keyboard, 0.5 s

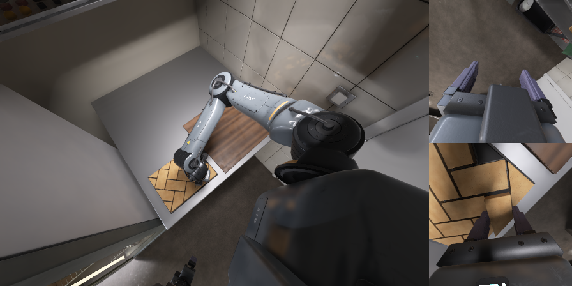R -69 775 123, 0 100 0, 100 0 -9, 51. L -117 805 -279, 0 100 0, 43 0 90, 94. Base. Head -64 67. Camera 841, 0 92 39, 100 0 0

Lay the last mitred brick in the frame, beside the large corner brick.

R> a1 f18 x8
